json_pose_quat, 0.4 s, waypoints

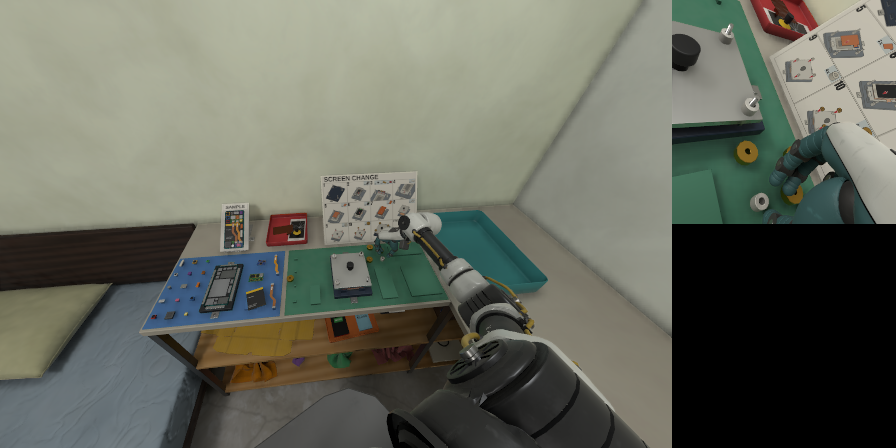R 469 -521 41, 0 1 -100, 94 33 1, 19, tips 15 30 124, 24 65 126, 6 64 125, -10 40 66, -22 39 59. Base. Head -32 40. Camera 72 -51 695, 64 -40 -66, -52 -85 1
{"arm": {"position": [0.469, -0.521, 0.041], "rotation": [0.000, 0.579, 0.816, 0.004], "gripper": 0.019, "thumb": [0.015, 0.030, 0.124], "index": [0.024, 0.065, 0.126], "middle": [0.006, 0.064, 0.125], "ring": [-0.010, 0.040, 0.066], "little": [-0.022, 0.039, 0.059]}, "base": [0.000, 0.000, 0.000], "head": [-0.551, 0.698]}

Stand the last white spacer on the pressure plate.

{"arm": {"position": [0.469, -0.521, 0.036], "rotation": [0.001, 0.579, 0.815, 0.003], "gripper": 0.020, "thumb": [0.015, 0.029, 0.124], "index": [0.024, 0.065, 0.125], "middle": [0.006, 0.064, 0.126], "little": [-0.021, 0.039, 0.059]}, "head": [-0.548, 0.698]}
